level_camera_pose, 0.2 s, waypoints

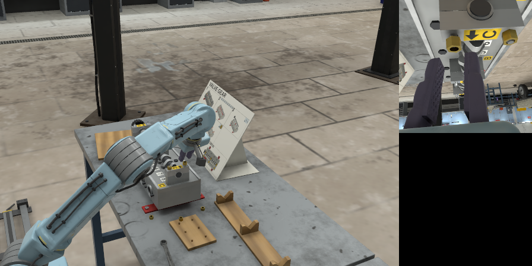R -45 719 1301, -27 91 32, -76 0 -65, 22. Base. Camera 922, 1 43 90, 100 -1 0
R489680575473591532424500435022 B500500500

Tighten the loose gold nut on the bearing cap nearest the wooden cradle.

R489677575477594526424500435022
